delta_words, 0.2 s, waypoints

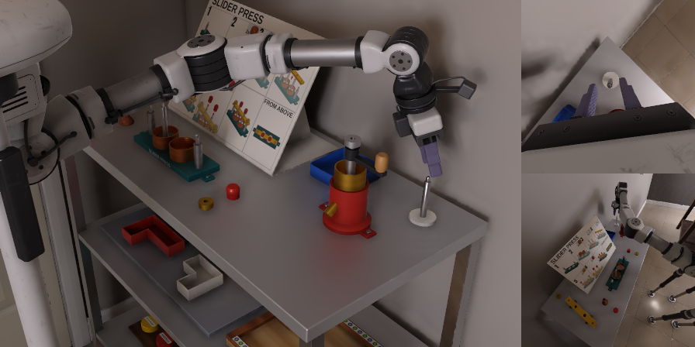R 304 621 1055, 31 95 0, 5 -1 -100, 40. Base. Camera 745, 0 52 85, 100 1 0

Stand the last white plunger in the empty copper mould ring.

R right 2 down 5 tipaway 0
